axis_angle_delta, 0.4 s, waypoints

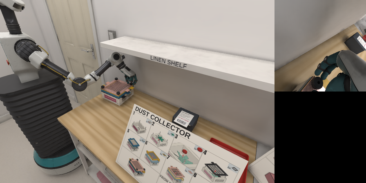R 541 -507 115, 0 0 -100, 50 -87 0, 29, tips 14 26 124, 24 69 125, 5 70 125, -9 40 61, -22 39 55. Base. Camera -52 -1222 647, 56 61 -55, 73 -68 -1

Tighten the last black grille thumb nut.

position: 0.0 0.0 -0.2; rotation: 0.00 0.01 1.00 19.0; gripper: 3.2; thumb: 0.0 -0.2 0.0; index: 0.0 0.1 0.0; middle: 0.1 0.1 0.0; ring: 0.0 0.0 0.3; little: 0.0 0.0 0.3
